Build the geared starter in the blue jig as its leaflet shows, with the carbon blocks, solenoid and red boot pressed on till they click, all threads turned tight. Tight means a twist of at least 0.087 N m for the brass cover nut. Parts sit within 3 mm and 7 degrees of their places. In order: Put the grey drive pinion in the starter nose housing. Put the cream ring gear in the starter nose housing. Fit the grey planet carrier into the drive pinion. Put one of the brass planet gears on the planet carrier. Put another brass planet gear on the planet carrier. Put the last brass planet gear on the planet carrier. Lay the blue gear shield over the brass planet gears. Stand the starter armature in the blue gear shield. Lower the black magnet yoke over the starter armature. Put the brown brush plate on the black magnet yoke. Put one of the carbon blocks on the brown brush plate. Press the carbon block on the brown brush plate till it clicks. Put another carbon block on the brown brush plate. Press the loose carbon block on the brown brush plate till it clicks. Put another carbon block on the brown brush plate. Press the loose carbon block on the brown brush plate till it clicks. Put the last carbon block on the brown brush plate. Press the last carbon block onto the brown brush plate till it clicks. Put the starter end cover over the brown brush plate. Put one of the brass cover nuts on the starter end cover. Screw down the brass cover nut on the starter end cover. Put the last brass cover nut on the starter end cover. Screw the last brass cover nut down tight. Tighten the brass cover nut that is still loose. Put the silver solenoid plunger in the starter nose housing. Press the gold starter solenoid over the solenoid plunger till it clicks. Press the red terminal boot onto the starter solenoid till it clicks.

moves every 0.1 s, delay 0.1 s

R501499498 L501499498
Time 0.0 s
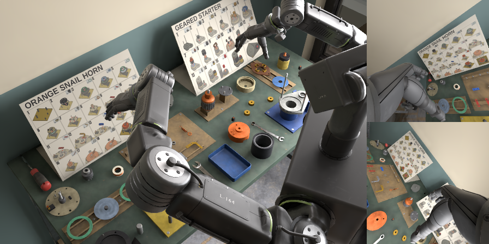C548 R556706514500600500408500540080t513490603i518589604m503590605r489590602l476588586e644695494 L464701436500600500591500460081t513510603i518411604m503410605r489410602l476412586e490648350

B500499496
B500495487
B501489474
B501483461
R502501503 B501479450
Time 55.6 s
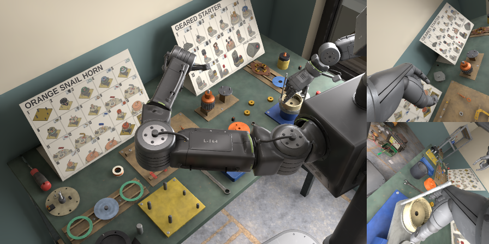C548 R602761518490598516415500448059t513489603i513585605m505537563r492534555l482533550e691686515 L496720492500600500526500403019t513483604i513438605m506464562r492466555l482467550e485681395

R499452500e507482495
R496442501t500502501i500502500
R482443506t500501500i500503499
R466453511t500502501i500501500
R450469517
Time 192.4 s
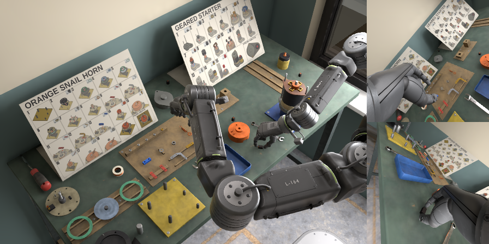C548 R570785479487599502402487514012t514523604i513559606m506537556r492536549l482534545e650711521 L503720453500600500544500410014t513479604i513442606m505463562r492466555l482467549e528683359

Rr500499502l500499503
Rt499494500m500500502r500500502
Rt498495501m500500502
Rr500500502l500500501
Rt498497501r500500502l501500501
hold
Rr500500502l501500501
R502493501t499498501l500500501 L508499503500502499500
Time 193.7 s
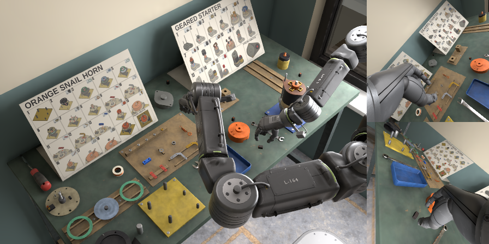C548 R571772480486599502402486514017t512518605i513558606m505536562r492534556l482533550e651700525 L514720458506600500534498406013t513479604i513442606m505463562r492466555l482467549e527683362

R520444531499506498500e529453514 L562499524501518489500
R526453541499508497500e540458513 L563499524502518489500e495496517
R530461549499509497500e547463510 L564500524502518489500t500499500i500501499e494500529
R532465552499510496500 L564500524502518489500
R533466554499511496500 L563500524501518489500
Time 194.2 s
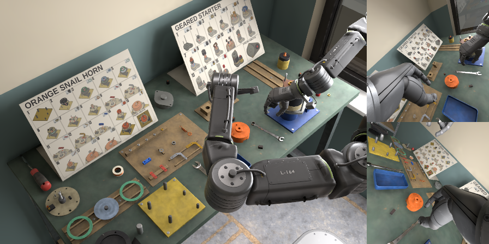C548 R580751495489599502404489524015t513520604i513558606m505536562r492534556l482533550e668682530 L541720468521598498507497400012t513478604i513444605m505463562r492466555l482467549e525682373

R533467554499511496500 L563501524501518489500
R532467554499511497500e549477497 L559510523501516489500
R532467554499511497500e546479494 L552525520501514491500
R532467554499511497500e542482492 L538541514501511493500e500520528
R532467554499511496500 L523554508e500524517
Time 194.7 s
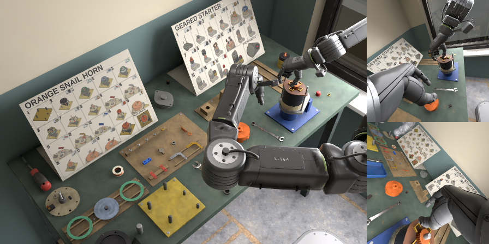C548 R593737519494600502408494539015t513520604i513558606m505536562r492534556l482533550e689673529 L565725478534594493483498401011t513478604i513444605m505463562r492466555l482467549e524686388

R532467553499510496500 L510562503501503497500e501527510
R532467553499510496500 L504565500e502530507
R529470548499509497500 L501566499e503529507
R524476539499508497500 L501567498
R517483526499506498500 L500566498
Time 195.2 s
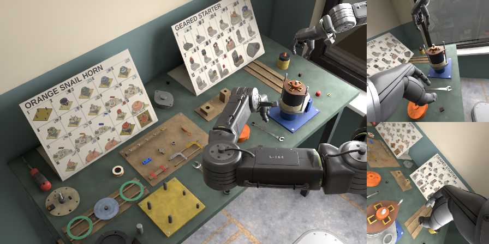C548 R606724541498600500415499552015t513520604i513558606m505536562r492534556l482533550e702670525 L569752480537592491479499402011t513478604i513444605m505463562r492466555l482467549e524698392

R509490514 L500566498
L500559498
L500548499
L500532499
L501517499
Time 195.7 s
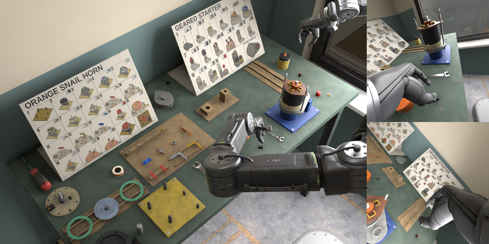C548 R609720546500600499417500556015t513520604i513558606m505536562r492534556l482533550e704670525 L569777480537592491479500402011t513478604i513444605m505463562r492466555l482467549e527710395

hold
hold
hold
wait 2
L500499499
R500500498 L499499498e499497501
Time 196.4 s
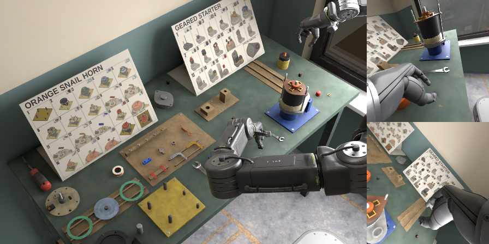C548 R609720546500600500417500556015t513520604i513558606m505536562r492534556l482533550e704670525 L569780480537593492479500402011t513478604i513444605m505463562r492466555l482467549e528711395

hold
hold
hold
hold
L501507498
L501515498501500501500
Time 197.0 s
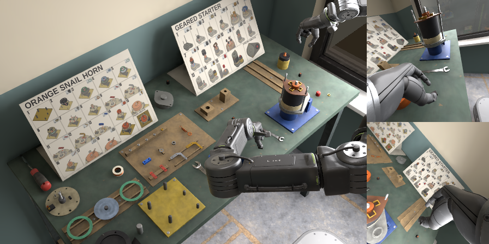C548 R609721546500600500417500556015t513520604i513558606m505536562r492534556l482533550e703670525 L569779479537593492479500402011t513478604i513444605m505463562r492466555l482467549e527710395

L501517498
L501514498
L501509498
L501504499
hold
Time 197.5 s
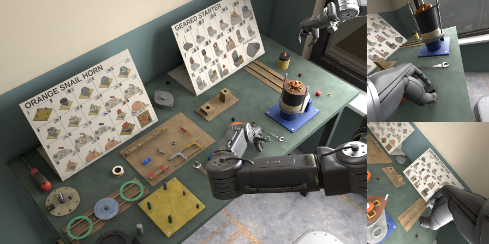C548 R609721546500600500417500556015t513520604i513558606m505536562r492534556l482533550e703670525 L569785479536593493479500402011t513478604i513444605m505463562r492466555l482467549e528713395

Lt499498500i499501500
Lt499496500i500503500
R500499499
Lt499495500i500503501
Lt499494500i500503501
Lt499493499i500504500
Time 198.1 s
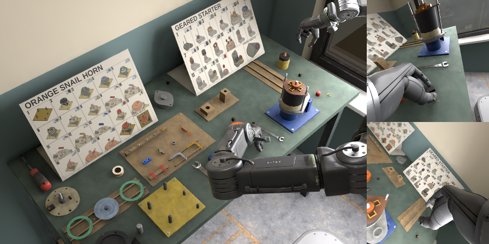C548 R609720546500600500417500556015t513520604i513558606m505536562r492534556l482533550e703670525 L569785479536593492479500402009t514477605i513447606m505463562r492466555l482467549e528713395

Lt499492499i501507499
Lt499492499i501507500
hold
Lt499496499i500502499
Lt499491497i501506497m500500499r500500499l500500499
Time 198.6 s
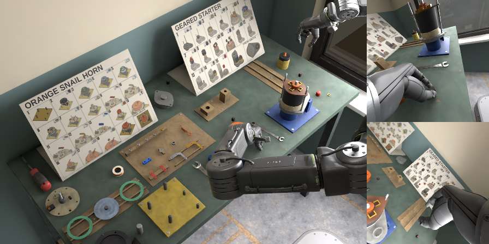C548 R609720546500600500417500556015t513520604i513558606m505536562r492534556l482533550e703670525 L569785479536593492479500402002t514472605i514453607m505463562r492466555l482467549e528713395

Lt500488495i502509495m500500497r500500497l500500498
Ll501500498
Lt500488496i502510496m500500497l501500498
Lt499488497m500500497r500500498l501499498
Lr500500498l500500498
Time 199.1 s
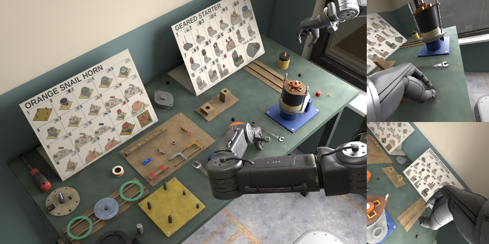C548 R609720546500600500417500556015t513520604i513558606m505536562r492534556l482533550e703670525 L569785479536593492479500402000t514471604i514453605m505463559r492466552l482467547e528713395

Lm500500497r500500498l500500498
hold
Li501511496m500500498r500500498l500500498
L501493499t500489496m500500498
L501480499
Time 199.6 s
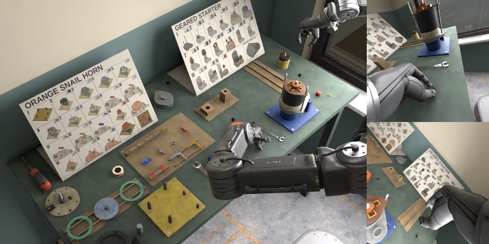C548 R609720546500600500417500556015t513520604i513558606m505536562r492534556l482533550e703670525 L569785479536593492479500402000t514470605i514452605m505463555r492466549l482467544e528713395

L501462499t501491497i501510497m500500498r500499498l500499499
L501446499t500495498i500507498r499499499e491470493
L501441499501500504500t501493498i501508497m500499500l500499500e491466493
L502445499503501511500t501492498i502509497m500500501r500499500
L504460498505502516500t501490497i502510496r500499500
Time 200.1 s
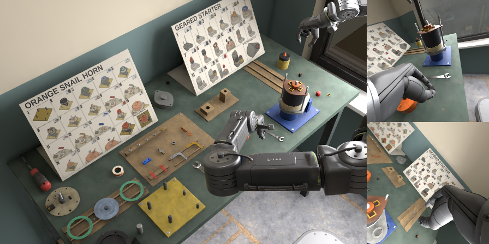C548 R609720546500600500417500556015t513520604i513558606m505536562r492534556l482533550e703670525 L569767479534594493479501402001t514471605i513453605m506462553r491465548l482465543e526705393

L505477498506502520500t501489496i502510496m500500499
L505491498507502522500t501488496i501511496r500499499l500500499
L505497498508503522500
L505499498508503522500t501491497i501509497
L505499498508502523500t500494499i501507498m500500501
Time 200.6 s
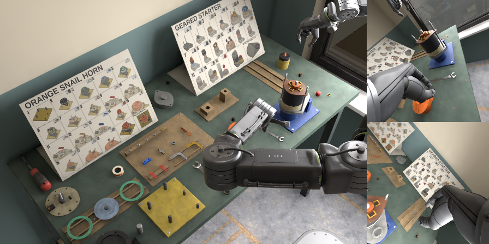C548 R609720546500600500417500556015t513520604i513558606m505536562r492534556l482533550e703670525 L570760479501600503475503403000t514470604i513452605m506462553r492464547l482465543e525699393

L505500498508502523500t500495499i501506498m500500502r500501502l501500502
L505499498508502523500m500501503
L504500498508502523500r500501503
L504500498508502523500t501494498l500501502
L504501498507502523500t501493498i501507498m500500501
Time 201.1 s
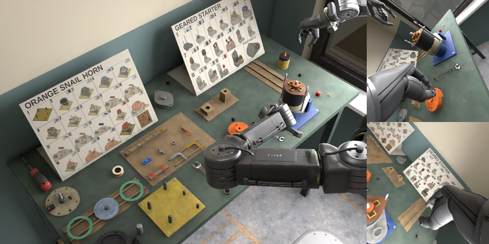C548 R609720546500600500417500556015t513520604i513558606m505536562r492534556l482533550e703670525 L571760479468593514471505404001t514471605i513452605m506463556r492465550l482466545e526703397

L505501498507502522500t501492498i501508498l500501500e506509519
L505500498508502523500t501491497i502509497m500499499r500500499l500499499
L505501498508502523500t501490497i502510496r500499498
L504501498507502520500t501489497i502511496m500500498l500499498
L504501498505502516500m500500498r500499498
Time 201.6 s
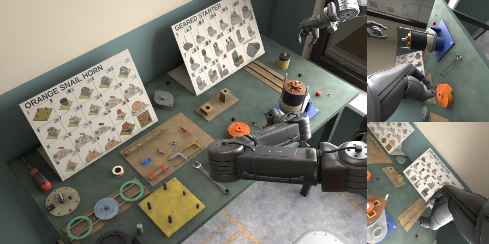C548 R609720546500600500417500556015t513520604i513558606m505536562r492534556l482533550e703670525 L571760479440576525466504406000t514471605i514453605m506462555r492464549l482465544e529708405

L508500500505503511500t501490497i501509497e513542491
L504500499504502510500t500494498i500507498e524573466
L499501497503500510500i500506498m500500501r500501501l500500501e532583454
L494508495503499513500i501508497e534568459
L496518496505500517500t501492498e532550470
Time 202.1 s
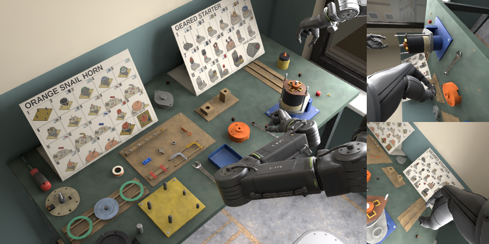C548 R609720546500600500417500556015t513520604i513558606m505536562r492534556l482533550e703670525 L572760479429564530464503407001t514471605i513452606m506463554r492465548l482465544e538732395

L500532497506501517500t501491497i502509496e531541474
L501548498505501513500t501489497i502510497m500500499r499499499l500500499e534538472
L501554498t501488496i502511496e532532474
L501550497
L501536497m500500499r500500499
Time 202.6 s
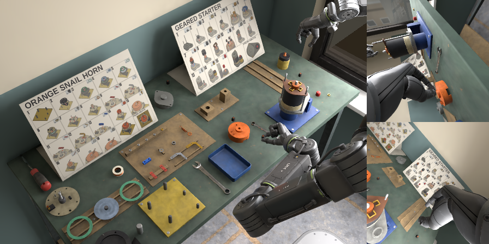C548 R609720546500600500417500556015t513520604i513558606m505536562r492534556l482533550e703670525 L572777479420550533463502407000t515470605i514453606m506463554r491464548l481465543e551747385

L501520498
L500508499t500491497i501510496
Lt500494498i501506498
Lt500495498i501505498m500500502r500500501l501500501
Lr500501502l501500502
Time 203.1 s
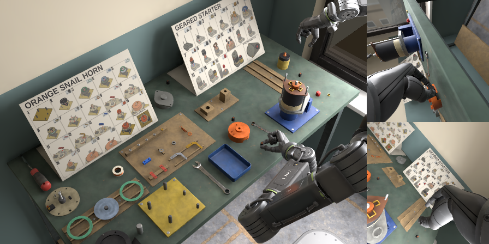C548 R609721546500600500417500556015t513520604i513558606m505536562r492534556l482533550e703670525 L572782478420550533463502407001t514471605i514452605m506462553r491464547l481465543e553748384

L500500499499500500500m500501503l501501502
L500502499497500501500r500501502
L499505500495501501500
L499506500494501501500
L499506500494501500500
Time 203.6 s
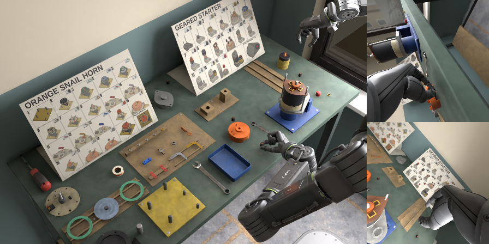C548 R609720546500600500417500556015t513520604i513558606m505536562r492534556l482533550e703670525 L572784479420551532462498408000t514471604i514452605m506464556r492466550l482466545e553748385

L500504499
hold
hold
L500500499
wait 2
Lt500497499i500503499
Lt500501500i500501500
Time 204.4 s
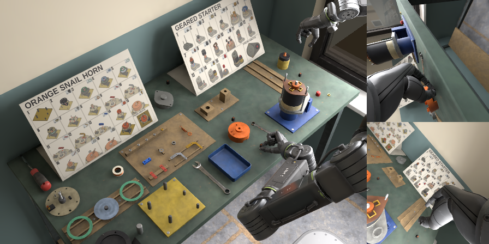C548 R609720546500600500417500556015t513520604i513558606m505536562r492534556l482533550e703670525 L572785479420552530462495408000t514471604i514452605m506464556r492466550l482466545e552748385

Li500499500
Lt500502500i500498500
Lt500502500i500497500
Lt500503500i500497500
Lt499504500i499494500m500500502r500500502l500500501
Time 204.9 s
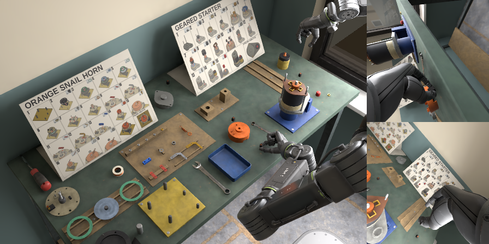C548 R609720546500600500417500556015t513520604i513558606m505536562r492534556l482533550e703670525 L572785479420552530462495408004t514473605i513450605m506463556r492466550l482466545e552748385

Lt499503500m500499503r500501504l500500502
Ll500500503
Lm499499503
Lt499500500r500500502
Ll500500501
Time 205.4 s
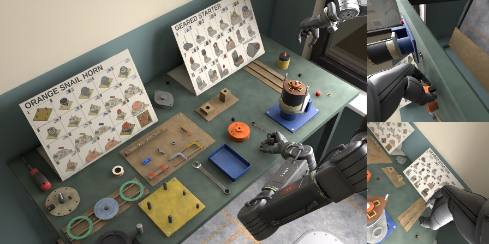C548 R609721546500600500417500556015t513520604i513558606m505536562r492534556l482533550e703670525 L572785479420552530462495408011t513477605i513444605m505463560r492466555l482466548e552748385

Lm500500501l500500501
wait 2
L500489499m500501501
L500480499500500499500
L499479499498500494500
L498485499496499489500m500500501
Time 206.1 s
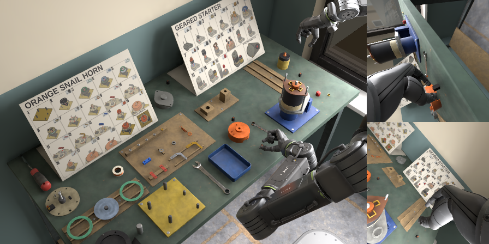C548 R609721546500600500417500556015t513520604i513558606m505536562r492534556l482533550e703670525 L572780479421554530461495408010t513477605i513444605m505464562r492466555l482466549e551747386

L498491500494499483500
L498494500493499480500
L498495500492499478500
L497495500492499478500
L497495500492499478500
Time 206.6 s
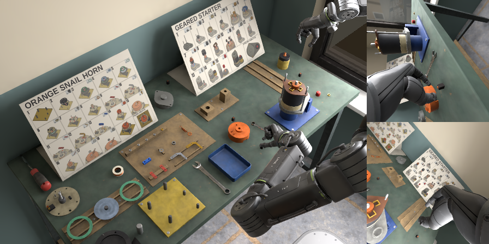C548 R609721546500600500417500556015t513520604i513558606m505536562r492534556l482533550e703670525 L571779479439576522462496408010t513477605i513444605m505463562r492466555l482466549e547743386

L497496500492499478500e485484502
L497496500492499477500
L497496500492499477500
L497496500492499477500
L496497500492499478500
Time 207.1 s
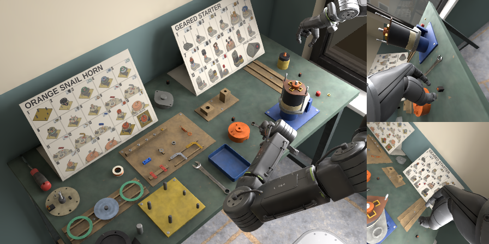C548 R609721546500600500417500556015t513520604i513558606m505536562r492534556l482533550e703670525 L571778479468594511462498408010t513477605i513444605m505463562r492466555l482466549e541737386

L496497500493499478500
L497498500493499478500
L497498500494499481500
L498498500495500486500
L499498500497500491500
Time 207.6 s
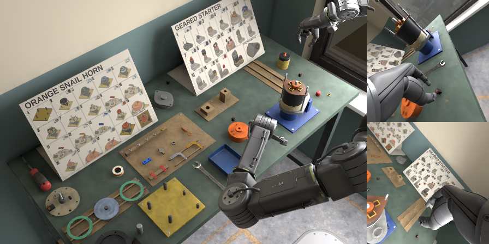C548 R609720546500600500417500556015t513520604i513558606m505536562r492534556l482533550e703670525 L570777479496600501463500407010t513477605i513444605m505463562r492466555l482466549e538733387

hold
hold
hold
hold
L501509498
L501517498500499500500
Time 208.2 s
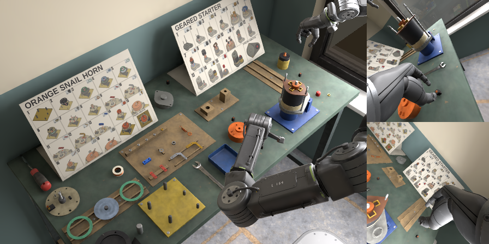C548 R609720546500600500417500556015t513520604i513558606m505536562r492534556l482533550e703670525 L570778479500600500462500407010t513477605i513444605m505463562r492466555l482466549e538733387

L502520498
L501516498
L501510498
hold
hold
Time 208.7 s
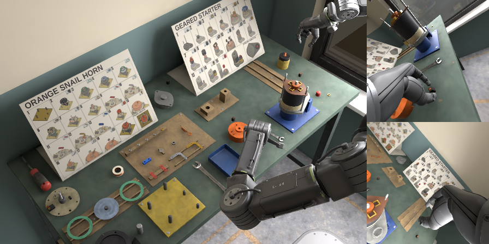C548 R609720546500600500417500556015t513520604i513558606m505536562r492534556l482533550e703670525 L571784479500600500463500407010t513477605i513444605m505463562r492466555l482466549e540735386

L500500499t500497500i500503500l501501501
Lt500495500i500505500
Lt500495500i500505500
Lt500495500i501506500
Lt500495500i501506500
Lt500495500i501506500
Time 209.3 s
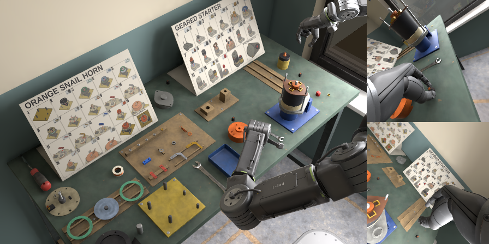C548 R609720546500600500417500556015t513520604i513558606m505536562r492534556l482533550e703670525 L571784479500600500463500407002t513471605i513450606m505463563r492466555l482467550e540735386

Lt500498499i500503499
Lt501494497i501507497m500500499r500500499l500500499
Lt501489496i502511495m500500497r500500497l500500498
hold
Lm500500497l501500498
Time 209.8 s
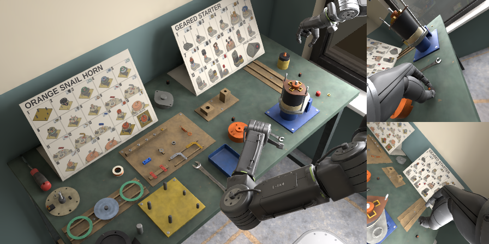C548 R609721546500600500417500556015t513520604i513558606m505536562r492534556l482533550e703670525 L571784479500600500463500407000t513470604i513452605m505463562r492466554l482467549e540735386

Lm500500497r500500498l501500498
Lr500500498
hold
Lm500500497r500500498l500500498
hold
hold
